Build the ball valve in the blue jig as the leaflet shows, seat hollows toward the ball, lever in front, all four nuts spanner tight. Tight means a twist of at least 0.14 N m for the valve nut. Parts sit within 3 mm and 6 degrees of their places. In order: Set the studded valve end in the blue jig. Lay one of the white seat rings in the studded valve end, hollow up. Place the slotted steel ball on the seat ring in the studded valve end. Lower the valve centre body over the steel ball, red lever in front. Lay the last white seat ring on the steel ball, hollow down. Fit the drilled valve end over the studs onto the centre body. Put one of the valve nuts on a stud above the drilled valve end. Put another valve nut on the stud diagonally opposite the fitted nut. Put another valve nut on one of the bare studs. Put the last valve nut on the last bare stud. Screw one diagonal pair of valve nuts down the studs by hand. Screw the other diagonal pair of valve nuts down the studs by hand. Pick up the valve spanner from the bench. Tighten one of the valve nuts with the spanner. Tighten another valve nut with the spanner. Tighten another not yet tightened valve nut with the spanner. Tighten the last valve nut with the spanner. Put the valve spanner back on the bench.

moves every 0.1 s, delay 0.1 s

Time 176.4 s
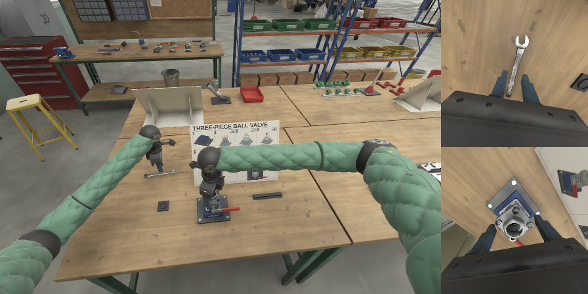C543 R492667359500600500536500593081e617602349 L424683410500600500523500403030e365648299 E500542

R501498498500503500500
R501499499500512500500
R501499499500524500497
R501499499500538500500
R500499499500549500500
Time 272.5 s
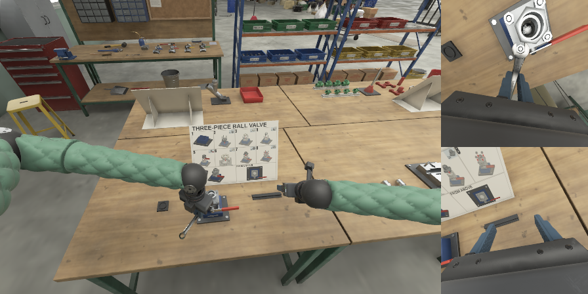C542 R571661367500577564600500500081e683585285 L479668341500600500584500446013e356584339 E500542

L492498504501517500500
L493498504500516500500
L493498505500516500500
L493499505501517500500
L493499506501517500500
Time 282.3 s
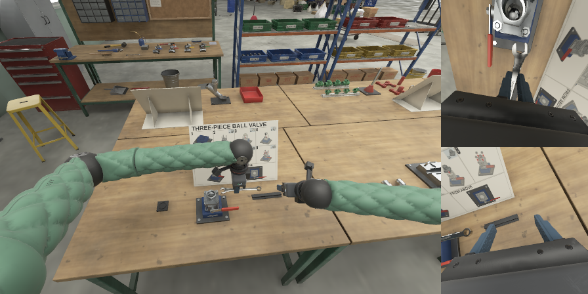C543 R570661367500577564600500500081e682585285 L515666368500600500490500599013e391615347 E500542

L492501511501485500500
L496499505501492500500
hold
hold
hold
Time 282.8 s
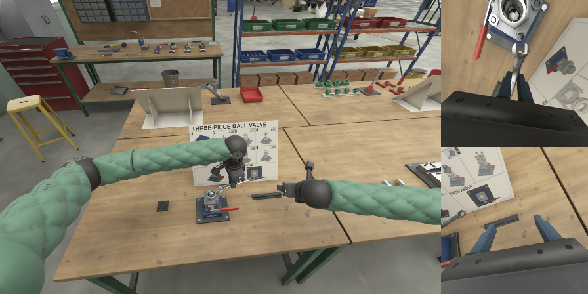C543 R570661367500577564600500500081e682585285 L512667373500600500466500594013e389617345 E500542

L498499499500499500500
L497499500500498500500
L496500499500497500500
L495500498
L495499496500499499500
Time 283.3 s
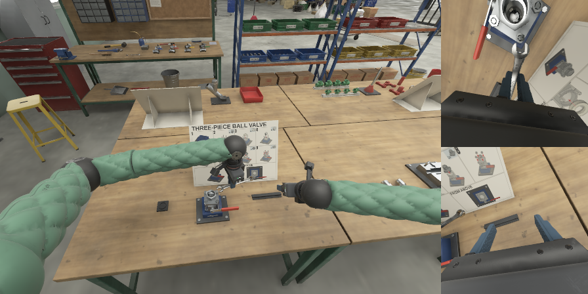C543 R570661367500577564600500500081e682585285 L511668373499600500463500593013e389617345 E500542

L495498495
L494499495
hold
hold
hold
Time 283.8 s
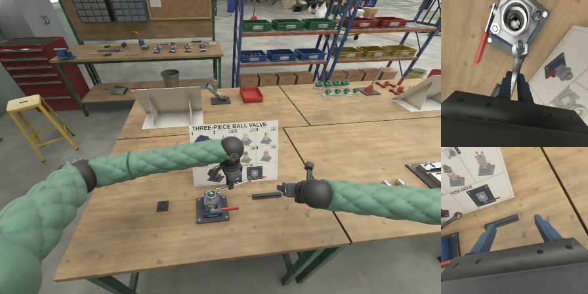C543 R570661367500577564600500500081e682585285 L510668372500600500462501593013e387617343 E500542

hold
L497498498
L496498497
L495499496
L495499495500501500500
L498498493500507500500
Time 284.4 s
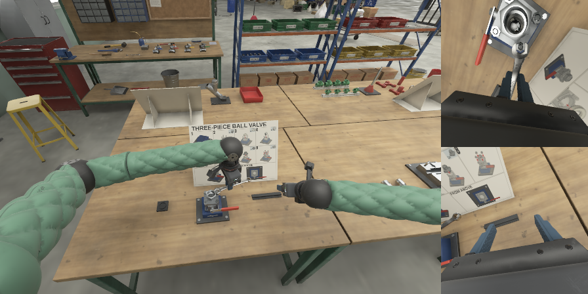C543 R570661367500577564600500500081e682585285 L508668371500600500462501593013e385617343 E500542

L501498492500514500500
L502498490500517501500
L501498490500518501500
L500498491500516500500
L499498492499513500500
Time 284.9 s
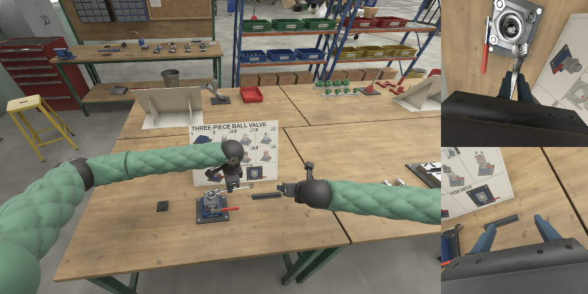C543 R570661367500577564600500500081e682585285 L509668368500600500486500599013e385616343 E500542

L499498494499509500500
hold
hold
hold
L498498499500498501500
L498498501500494501500e504500502
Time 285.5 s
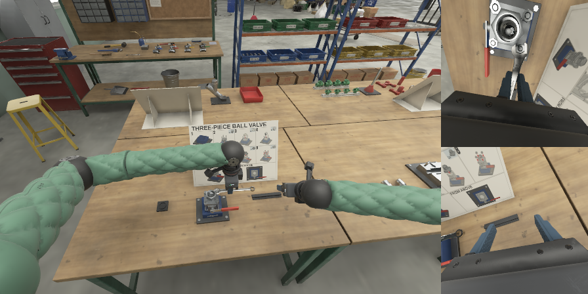C543 R570661367500577564600500500081e682585285 L509668367500600500494500600013e385615344 E500542

L501498502500494500500
L504497502
L509494503
L510489504500498500500
L503478505500495500500
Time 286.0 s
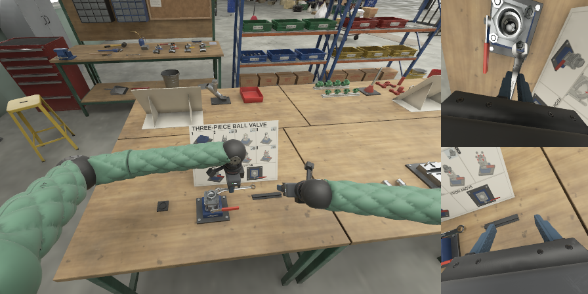C543 R570661367500577564600500500081e682585285 L511667368500600500488500599013e388615345 E500542

L493467505500490500500
L483465506500483500500
L477469509500477500500
L473475511500474500500e484493496
L472477512500471500500e483493495
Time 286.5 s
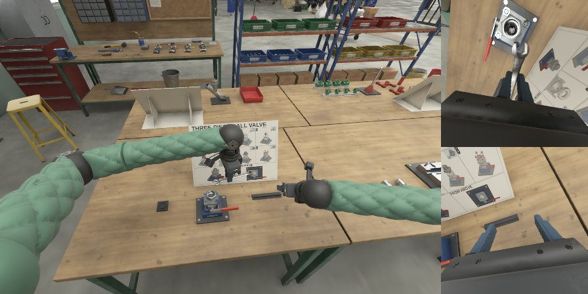C543 R570661367500577564600500500081e682585285 L507653372500600500464500593013e384611346 E500542

L471479513500470500500
L471478513500470500500
L471479512500470500500e483493493
L470478512500469500500e479478497
L471478512500470500500e480476498
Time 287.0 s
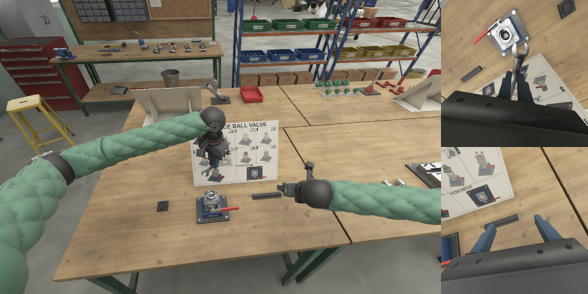C543 R570661367500577564600500500081e682585285 L492641380500600500420500559013e373607341 E500542

L470478513500469500500e482485495
L470478512500469500500
L470478513500469500500e486490494
L471481512500470500500e483478496
L470484513500470500500e483478495
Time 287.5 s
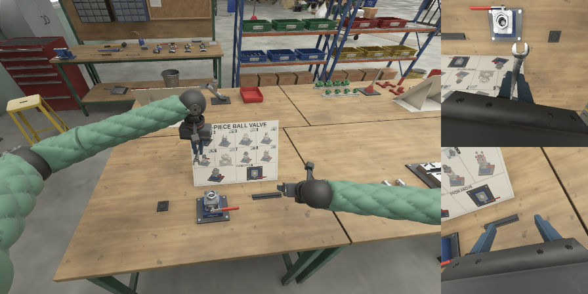C543 R571661367500577564600500500081e683585285 L476630387500600500400500506013e362598338 E500542

L470493512500470500500e485492491
L470504512500469500500e488503489
L470517512500469500500
L470525513501470500500
L471530513500470500500
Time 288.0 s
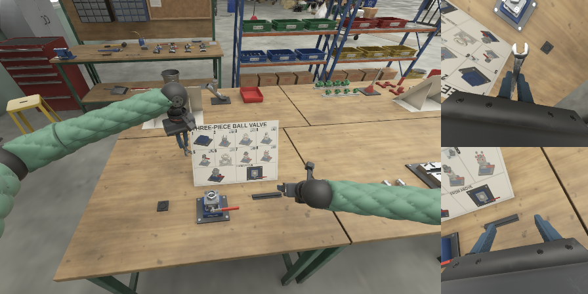C543 R571661367500577564600500500081e683585285 L461630394500600500414500450013e352594332 E500542

L471532512500470500500
L470534512500469501500
L470535512501469501500e494514487
L471535512501470500500e495513488
L472535512501471500500e497514489
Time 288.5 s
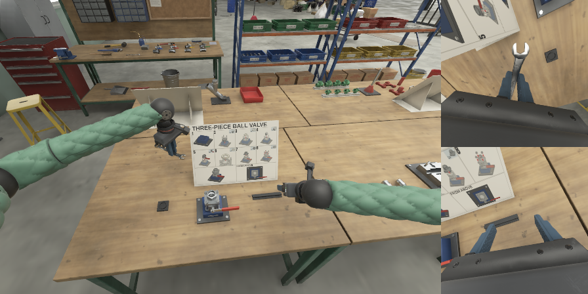C543 R571661367500577564600500500081e683585285 L445648402500600499455499411013e347601323 E500542

L474538511500473500500e500517490
L476540510501475500500e504524490
L479543508501479500500e506526490
L482545507500482500500
L486542506501485500500
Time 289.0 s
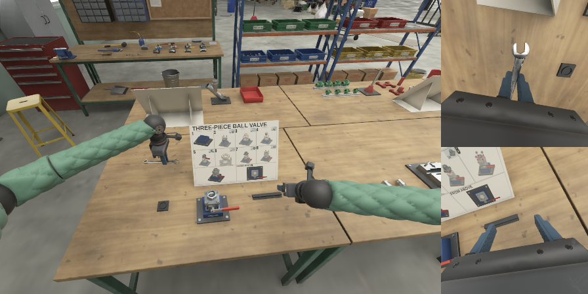C543 R571661367500577564600500500081e683585285 L432671408500600500503500400013e345611315 E500542

L489540503501488501500
L492530502500492501500
L495518501500496500500
L498509500
L499504499
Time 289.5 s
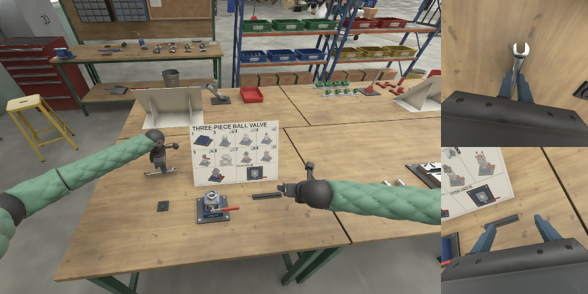C543 R571661367500577564600500500081e683585285 L427689411500600500522500402013e348619312 E500542

L500503499
L500504499
L500504499
L500502499
hold
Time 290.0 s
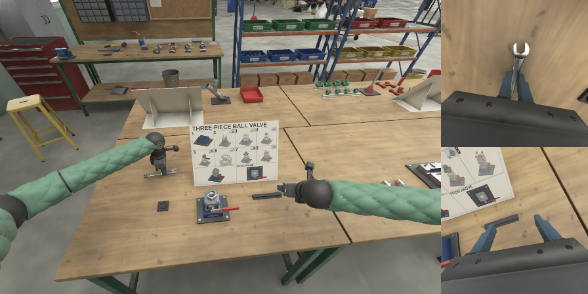C543 R571661367500577564600500500081e683585285 L427693411500600500522500402013e349620312 E500542

hold
hold
L499499499500499499515
hold
hold
hold
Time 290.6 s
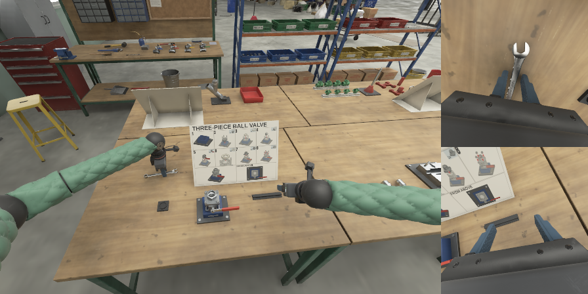C543 R571661367500577564600500500081e683585285 L427693411500600500523500403028e349621312 E500542

L500496499e503498506
L500490499
L499481499
L499472499
L499466496
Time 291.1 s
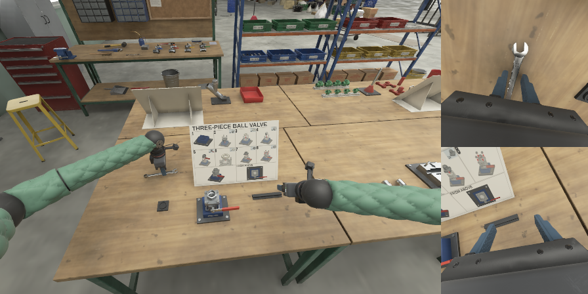C543 R571661367500577564600500500081e683585285 L427689411500600500523500403028e347618312 E500542

L500465492
L501464488e494488502
L501465484e493487500
L500466481e492488498
L501466480500500500500
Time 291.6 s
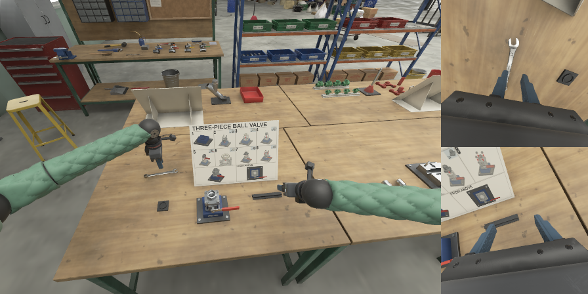C543 R571661367500577564600500500081e683585285 L427671406500600500523500403028e342612311 E500542

L500471482
L501478486
L500487491
hold
hold
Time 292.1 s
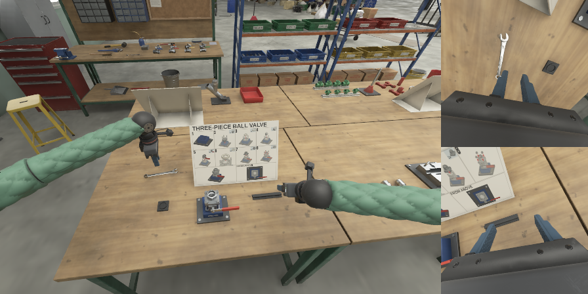C542 R571661367500577564600500500081e683585285 L428658398500600500523500403028e338607309 E500542

hold
hold
hold
hold
L501498498
hold
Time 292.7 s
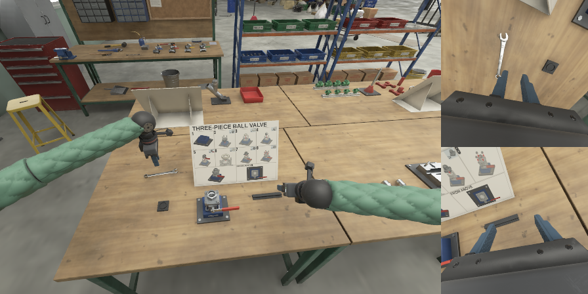C542 R571661367500577564600500500081e683585285 L428658398500600500523500403028e338607308 E500542

L500499499
hold
hold
hold
hold
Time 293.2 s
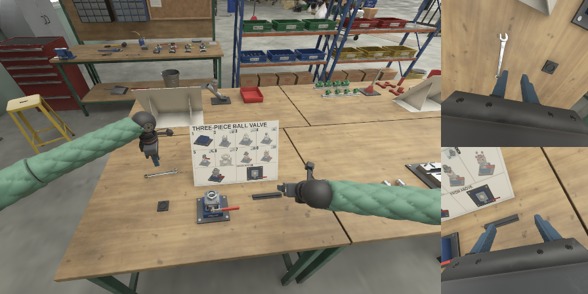C543 R571661367500577564600500500081e683585285 L428658398500600500523500403028e338607308 E500542

hold
hold
hold
hold
hold
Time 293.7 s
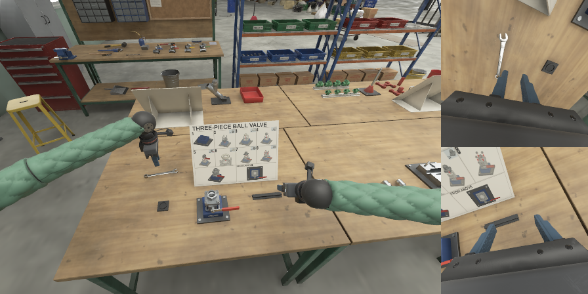C542 R571661367500577564600500500081e683585285 L428658398500600500523500403028e338607308 E500542

done
